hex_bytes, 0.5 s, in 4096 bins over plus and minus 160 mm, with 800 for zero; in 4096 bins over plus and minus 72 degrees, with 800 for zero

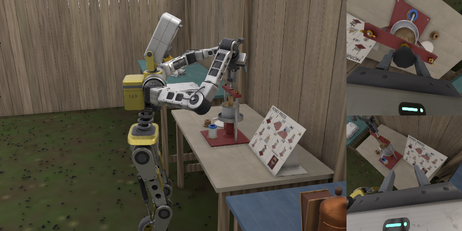R 316 362 1675, 37 66 65, 87 0 -50, 52. L 368 539 2195, -1 100 -1, -39 0 92, 55. Base. Camera 946, -1 33 94, 100 3 0

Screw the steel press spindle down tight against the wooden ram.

8008008008008008008688018038007FB802A93978800800800
